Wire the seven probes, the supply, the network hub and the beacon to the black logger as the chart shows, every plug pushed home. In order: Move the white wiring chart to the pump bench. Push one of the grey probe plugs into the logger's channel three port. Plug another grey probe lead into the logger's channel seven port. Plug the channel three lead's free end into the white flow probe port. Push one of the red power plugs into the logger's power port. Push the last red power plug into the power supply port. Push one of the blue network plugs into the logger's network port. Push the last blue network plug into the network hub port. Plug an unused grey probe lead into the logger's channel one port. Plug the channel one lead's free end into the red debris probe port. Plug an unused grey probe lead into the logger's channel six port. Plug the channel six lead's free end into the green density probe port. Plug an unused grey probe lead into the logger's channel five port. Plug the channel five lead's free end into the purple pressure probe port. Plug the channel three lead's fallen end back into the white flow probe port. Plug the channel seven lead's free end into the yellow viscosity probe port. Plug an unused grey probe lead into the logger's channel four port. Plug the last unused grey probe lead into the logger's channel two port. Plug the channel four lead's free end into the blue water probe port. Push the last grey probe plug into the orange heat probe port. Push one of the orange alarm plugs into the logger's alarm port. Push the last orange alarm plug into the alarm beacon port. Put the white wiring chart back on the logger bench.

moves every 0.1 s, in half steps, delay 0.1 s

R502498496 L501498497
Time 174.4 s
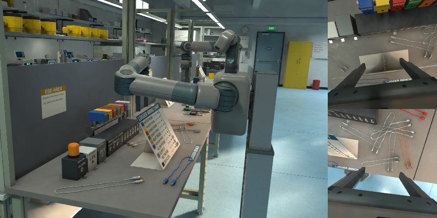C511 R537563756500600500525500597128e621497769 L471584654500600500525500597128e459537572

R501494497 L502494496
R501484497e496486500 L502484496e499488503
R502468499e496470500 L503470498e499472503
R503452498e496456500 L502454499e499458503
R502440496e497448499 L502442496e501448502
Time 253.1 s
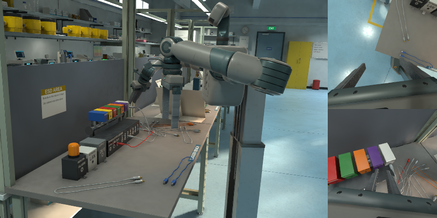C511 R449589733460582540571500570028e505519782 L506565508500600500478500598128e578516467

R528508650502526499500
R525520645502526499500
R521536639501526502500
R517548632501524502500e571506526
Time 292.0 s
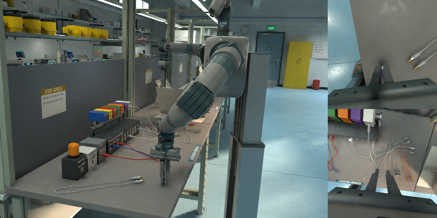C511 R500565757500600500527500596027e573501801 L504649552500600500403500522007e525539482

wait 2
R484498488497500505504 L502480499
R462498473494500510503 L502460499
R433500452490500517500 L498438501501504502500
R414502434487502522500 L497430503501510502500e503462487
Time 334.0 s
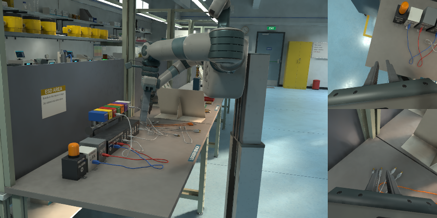C511 R470627817486582555597500525027e545520798 L482569531490599499486499599027e545495471

L606480401500490485500
L599482409499490488500
L582486428499492490500
L559490449498494492500
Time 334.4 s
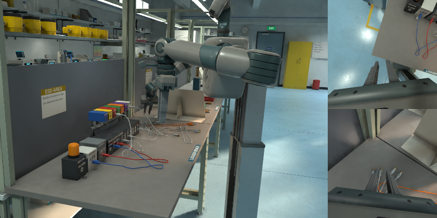C511 R470627817486582555597500525027e545520798 L500566514497600501480499598027e570510467

L533492470e526524503
Le504512501
hold
hold
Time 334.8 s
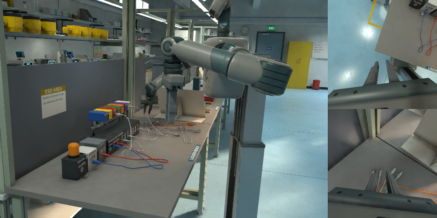C511 R470627817486582555597500525027e544521798 L506565509499600500478500598027e579516468

L502500499499500498500
hold
hold
L502498499
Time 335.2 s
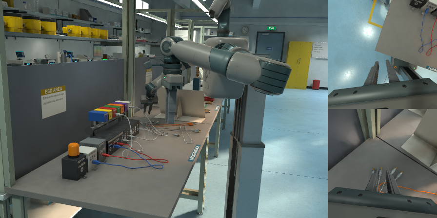C511 R470627817486582555597500525027e545521798 L506565509500600500478500598027e578516468

hold
hold
R502498501
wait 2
R497516505500504500500
R495534512500506500500
R490558517500508500500
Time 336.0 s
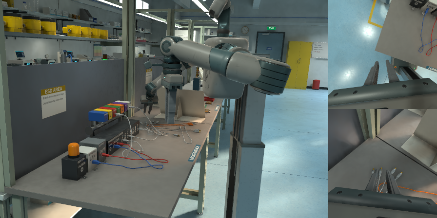C511 R470628818486582555597500524027e544521798 L506565509500600500478500598027e578516468

R489570522500510500500
R490568517
R495556512501506502500e464530483
R499544504
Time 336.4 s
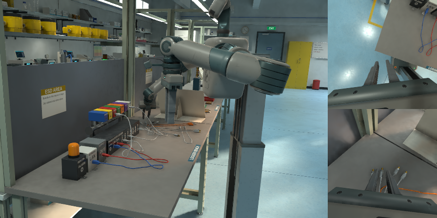C511 R467640821490582556598499519027e537528795 L506565509500600500478500598027e578516468

R501536502
R502522499
hold
hold
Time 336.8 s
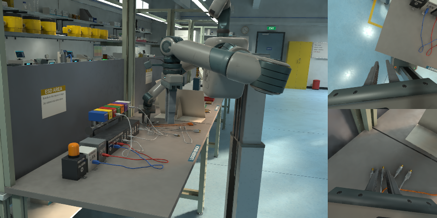C511 R467647822490582556598500518027e533532793 L506565509500600500478500598027e578516468

hold
R502498499500500500473
hold
hold
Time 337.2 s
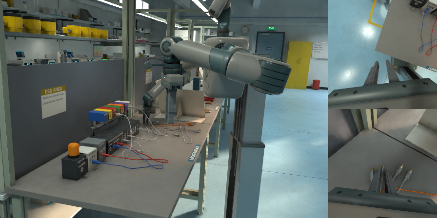C511 R467647822490582556598500518013e534532793 L506565509500600500478500598027e578516468

hold
R501488498
R502472493
R503448489
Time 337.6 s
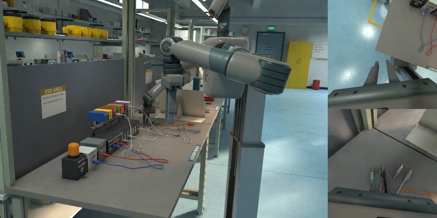C511 R467646821490582556598500518013e534531793 L506565509500600500478500598027e578516468

R506426484
R504418484
R505428486
R504452491
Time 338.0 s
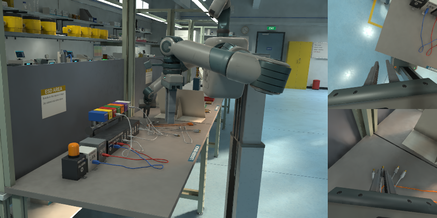C511 R468634819489582556598500518013e538526796 L506565509500600500478500598027e578516468

hold
R502492499
hold
hold
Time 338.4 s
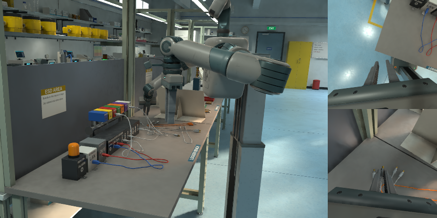C511 R468630818490582556598500518013e540523797 L506565509500600500478500598027e578516468

hold
hold
hold
hold
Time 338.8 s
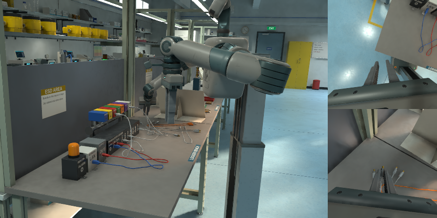C511 R468630818490582556598500518013e541523797 L506565509500600500478500598027e578516468

R502498499
hold
hold
hold
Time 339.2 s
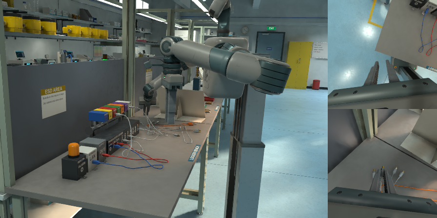C511 R468630818490582556598500518013e541523797 L506565509500600500478500598027e578516468

R512488484496494499500
R524478466491486498500
R543464438484476496500
R558454416480468495500
